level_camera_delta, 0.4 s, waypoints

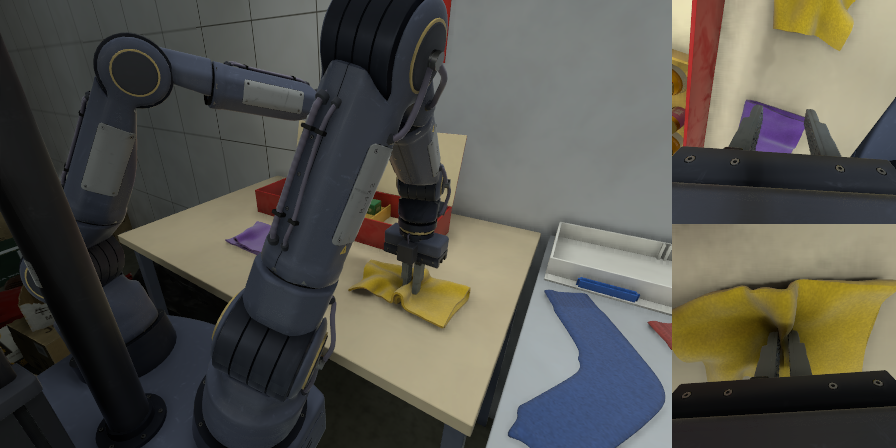R 142 414 560, 0 100 0, 80 0 -60, 10. L -19 303 673, 0 100 0, -35 0 -94, 46. Base. Camera 433, -1 44 90, 100 3 0

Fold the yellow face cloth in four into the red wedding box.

R501494500500500500497 L496499501500499500500 B500500500
